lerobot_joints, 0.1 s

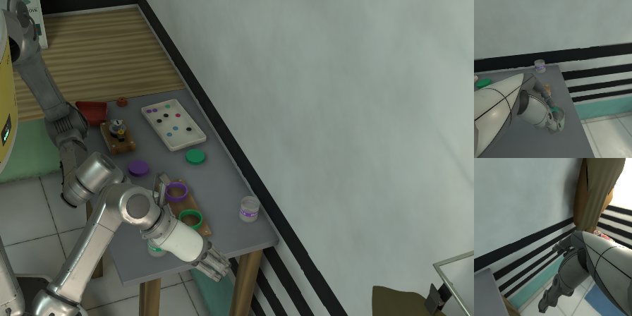R joints 17 37 -26 136 9 -97 94, 570 -242 1014, 32 38 -86, 77 -64 0, 104, tips 9 -10 133, 25 112 135, 7 113 135, -11 113 131. L joints 18 11 -68 113 -23 -92 111, 474 -67 862, 25 -43 -87, -87 -50 0, 2, tips 18 -38 122, 19 -63 124, 7 -48 69, -11 -45 62. Torso joints 787. Camera 455 -1177 2162, 12 73 -67, 99 -6 12
{"right_j1.pos": 17.1, "right_j2.pos": 37.0, "right_j3.pos": -26.0, "right_j4.pos": 135.9, "right_j5.pos": 9.1, "right_j6.pos": -97.0, "right_j7.pos": 94.4, "right_grip.pos": 100, "right_thumb_x.pos": 8.8, "right_thumb_y.pos": -10.0, "right_thumb_z.pos": 133.1, "right_index_x.pos": 24.9, "right_index_y.pos": 112.3, "right_index_z.pos": 134.9, "right_middle_x.pos": 6.5, "right_middle_y.pos": 112.7, "right_middle_z.pos": 135.3, "right_ring_x.pos": -11.4, "right_ring_y.pos": 113.1, "right_ring_z.pos": 131.3, "left_j1.pos": 17.9, "left_j2.pos": 10.5, "left_j3.pos": -67.8, "left_j4.pos": 112.8, "left_j5.pos": -23.3, "left_j6.pos": -92.1, "left_j7.pos": 110.8, "left_grip.pos": 2, "left_thumb_x.pos": 17.6, "left_thumb_y.pos": -37.8, "left_thumb_z.pos": 122.4, "left_index_x.pos": 18.6, "left_index_y.pos": -63.4, "left_index_z.pos": 124.3, "left_middle_x.pos": 7.2, "left_middle_y.pos": -48.1, "left_middle_z.pos": 69.4, "left_ring_x.pos": -10.8, "left_ring_y.pos": -45.4, "left_ring_z.pos": 62.2, "t1.pos": 787.1}

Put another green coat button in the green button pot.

{"right_j1.pos": 17.1, "right_j2.pos": 36.9, "right_j3.pos": -26.0, "right_j4.pos": 135.9, "right_j5.pos": 9.0, "right_j6.pos": -97.0, "right_j7.pos": 94.4, "right_grip.pos": 100, "right_thumb_x.pos": 8.8, "right_thumb_y.pos": -9.9, "right_thumb_z.pos": 133.1, "right_index_x.pos": 24.9, "right_index_y.pos": 112.2, "right_index_z.pos": 134.9, "right_middle_x.pos": 6.5, "right_middle_y.pos": 112.7, "right_middle_z.pos": 135.4, "right_ring_x.pos": -11.4, "right_ring_y.pos": 113.1, "right_ring_z.pos": 131.4, "left_j1.pos": 17.8, "left_j2.pos": 10.8, "left_j3.pos": -67.7, "left_j4.pos": 112.9, "left_j5.pos": -23.3, "left_j6.pos": -91.8, "left_j7.pos": 110.8, "left_grip.pos": 0, "left_thumb_x.pos": 17.6, "left_thumb_y.pos": -44.0, "left_thumb_z.pos": 120.7, "left_index_x.pos": 19.6, "left_index_y.pos": -57.4, "left_index_z.pos": 121.4, "left_middle_x.pos": 7.2, "left_middle_y.pos": -48.1, "left_middle_z.pos": 69.4, "left_ring_x.pos": -10.8, "left_ring_y.pos": -45.5, "left_ring_z.pos": 62.2, "t1.pos": 787.1}
